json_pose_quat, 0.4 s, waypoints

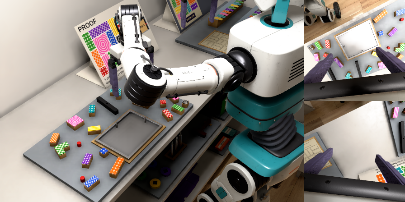R 498 -82 263, 1 1 -100, 26 97 1, 128. L 309 396 251, 0 0 -100, 0 100 0, 128. Base. Camera -518 946 992, 61 -47 -63, -61 -79 0
{"right": {"position": [0.498, -0.082, 0.263], "rotation": [0.006, 0.132, 0.991, 0.004], "gripper": 0.128}, "left": {"position": [0.309, 0.396, 0.251], "rotation": [0.000, 0.000, -1.000, 0.000], "gripper": 0.128}, "base": [0.000, 0.000, 0.000]}

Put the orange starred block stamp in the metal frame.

{"left": {"position": [0.292, 0.421, 0.226], "rotation": [0.000, -0.096, -0.995, 0.000], "gripper": 0.092}}
